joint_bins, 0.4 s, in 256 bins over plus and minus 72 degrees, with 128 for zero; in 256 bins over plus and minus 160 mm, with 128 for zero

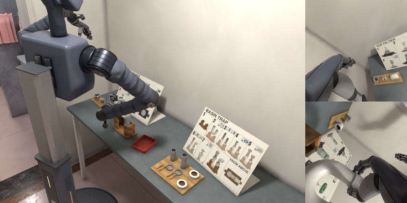R joints 42 28 -122 109 -64 -93 25, 393 -68 230, 94 -34 -2, 34 94 2, 34, tips 17 19 125, 25 69 125, 7 68 125, -10 43 56, -22 42 51. L joints 74 63 -45 123 69 -98 50, 484 273 546, 0 0 -100, -100 0 0, 96, tips 15 12 123, 21 -106 124, 4 -106 125, -13 -107 122, -28 -104 102. Torso joints 918. Base. Camera -703 -885 1001, 77 41 -50, 48 -87 3

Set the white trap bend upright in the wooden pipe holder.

126 126 127 125 126 128 128 51 128 128 128 128 128 128 128 128 128 128 128 128 128 128 128 128 128 128 128 128 128 128 255 128 128 128 128 128 128 128 128 128 128 128 128 128 128 128 128 128 128 128
